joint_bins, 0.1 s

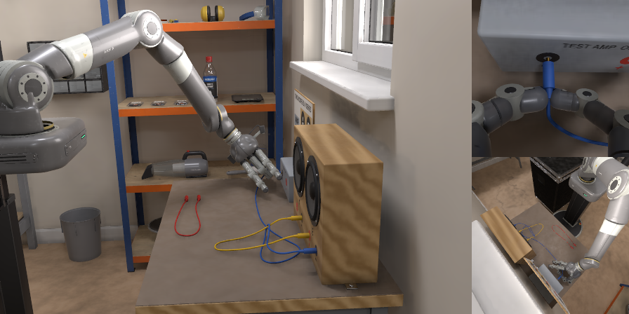R joints -47 66 -5 78 114 -37 34, 703 401 43, 67 -13 -73, -10 -99 8, 0, tips 0 -14 158, 30 112 167, 0 9 159, -30 113 166. Torso joints 834. Camera 500 -1142 537, 5 96 -26, 100 -6 -3

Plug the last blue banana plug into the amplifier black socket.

129 128 128 127 128 128 127 1 128 128 128 128 127 128 128 128 128 128 126 129 128
